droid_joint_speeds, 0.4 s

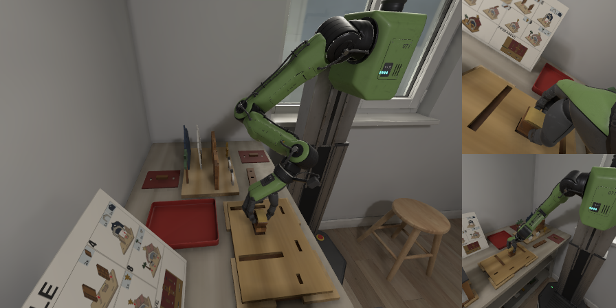R joints -26 41 121 -99 112, 280 -421 68, 8 -1 -100, -6 -100 1, 27, tips 15 25 124, 24 67 125, 6 67 125, -10 41 60. Torso joints 842. Base. Camera 696 -607 536, -85 18 -50, 19 98 4

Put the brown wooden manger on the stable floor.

[-0.02, 0.01, -0.01, 0.04, 0.03, 0.87, 0.000, 0.000, 0.000, 0.000, 0.000, 0.000, 0.000, 0.000, 0.000, 0.000, 0.000, 0.000, 0.000, 0.000, 0.000, 0.000]
